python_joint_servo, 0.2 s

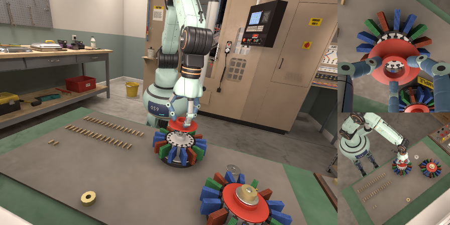R joints -28 27 92 -5 54 -57, 452 250 958, 0 0 -100, 3 100 0, 47, tips 0 -30 146, 28 17 146, -27 16 146. Torso joints 253. Base. Camera 971 350 1208, -88 -26 -40, -33 94 11
arm.servo_j([-0.496, 0.465, 1.604, -0.090, 0.936, -1.000])
arm.gripper.move(0.047)
arm.move_thumb(0.000, -0.030, 0.146)
arm.move_index(0.028, 0.017, 0.146)
arm.move_middle(-0.027, 0.016, 0.146)
torso.move(0.253)
base.move(0.000, 0.000, 0.000)

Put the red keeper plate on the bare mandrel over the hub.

arm.servo_j([-0.496, 0.468, 1.605, -0.087, 0.938, -1.003])
arm.gripper.move(0.032)
arm.move_thumb(0.000, 0.001, 0.130)
arm.move_index(-0.009, -0.006, 0.122)
arm.move_middle(0.010, -0.006, 0.122)
